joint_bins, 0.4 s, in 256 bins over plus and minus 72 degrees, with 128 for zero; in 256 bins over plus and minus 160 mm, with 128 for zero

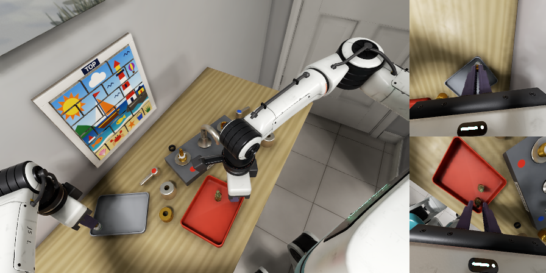R joints 100 -6 -96 88 100 -83 -144, 352 113 60, 0 0 -100, 85 -53 0, 26. L joints 105 64 -109 74 -82 87 128, 501 484 60, 0 0 -100, 87 49 0, 6. Torso joints 335. Base. Camera 174 281 660, 52 -28 -81, -54 -84 -6

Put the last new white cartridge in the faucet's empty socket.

129 128 129 128 129 127 128 52 130 128 129 128 128 131 128 1 128 128 128 128
